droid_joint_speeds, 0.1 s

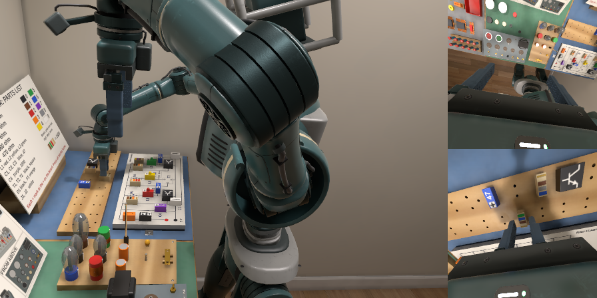R joints 68 65 -89 93 79 -71 30, 444 -377 60, 0 0 -100, 0 -100 0, 28. L joints 153 40 -110 107 -39 100 -117, 313 162 503, 0 0 -100, 0 -100 0, 110. Torso joints 500. Base. Camera 241 694 724, -17 -87 -45, -98 13 13

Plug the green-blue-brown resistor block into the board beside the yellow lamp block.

[-0.18, -0.12, -0.04, -0.19, -0.08, 0.21, -0.03, 0.75, 0.00, 0.00, 0.00, -0.01, 0.00, 0.00, 0.00, 0.00, -0.001, 0.000, 0.000, 0.00]
